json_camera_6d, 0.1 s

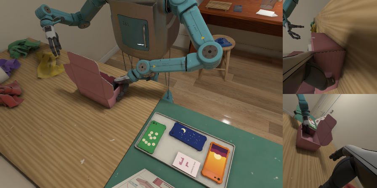R -482 -254 949, 14 82 56, 28 51 -82, 96, tips 15 -12 123, 21 102 126, 4 106 125. L -129 17 847, -33 93 17, 84 37 -39, 4, tips 11 -38 123, 21 -57 125, 5 -58 125. Base. Camera 664, -6 -66 -75
{"right": {"position": [-0.482, -0.254, 0.949], "rotation": [0.950, -0.271, 0.155, 0.277, 0.505, -0.817], "gripper": 0.096, "thumb": [0.015, -0.012, 0.123], "index": [0.021, 0.102, 0.126], "middle": [0.004, 0.106, 0.125]}, "left": {"position": [-0.129, 0.017, 0.847], "rotation": [0.425, -0.013, 0.905, 0.844, 0.367, -0.391], "gripper": 0.004, "thumb": [0.011, -0.038, 0.123], "index": [0.021, -0.057, 0.125], "middle": [0.005, -0.058, 0.125]}, "base": [0.000, 0.000, 0.000]}

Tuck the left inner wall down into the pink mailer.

{"right": {"position": [-0.482, -0.254, 0.948], "rotation": [0.950, -0.271, 0.155, 0.277, 0.507, -0.816], "gripper": 0.096, "thumb": [0.015, -0.012, 0.123], "index": [0.021, 0.105, 0.124], "middle": [0.004, 0.106, 0.125]}, "left": {"position": [-0.128, 0.019, 0.847], "rotation": [0.427, -0.014, 0.904, 0.844, 0.366, -0.393], "gripper": 0.000, "thumb": [0.013, -0.052, 0.118], "index": [0.020, -0.047, 0.121], "middle": [0.004, -0.053, 0.123]}, "base": [-0.005, 0.050, -0.049]}
